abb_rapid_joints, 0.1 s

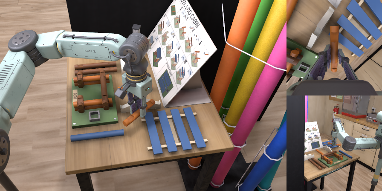R joints -87 93 75 112 -100 -97 -68, 625 221 83, 7 -7 -100, 67 -74 10, 20. Torso joints 619. Base. Camera 569 -360 773, 8 68 -73, 100 -8 3
MoveAbsJ [-87.4,93.0,75.4,111.6,-100.1,-97.0,-68.1], vmax, fine, tool0;
g_MoveTo 20.1;
Set_torso [618.8];
Set_base [0.0,0.0,0.0];

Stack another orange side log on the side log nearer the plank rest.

MoveAbsJ [-96.0,92.4,73.5,118.0,-103.7,-98.6,-53.5], vmax, fine, tool0;
g_MoveTo 0.0;
Set_torso [620.8];
Set_base [0.0,0.1,0.0];
